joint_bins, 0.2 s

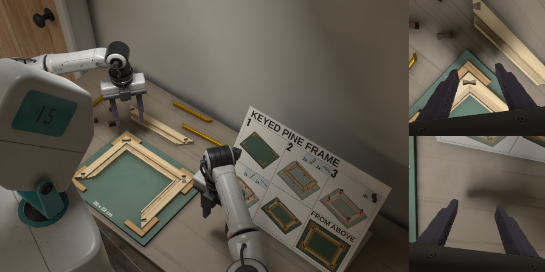R joints 101 25 -92 96 -80 91 -128, 450 -80 939, 0 0 -100, 32 -95 0, 64. L joints 88 72 -77 105 -87 101 104, 421 384 933, 0 -1 -100, 95 -33 0, 64. Torso joints 310. Base. Camera 56 -652 2071, 35 56 -75, 84 -54 -1

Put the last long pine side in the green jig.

128 128 128 128 128 128 128 128 128 117 129 102 122 130 167 127 128 128 128 128
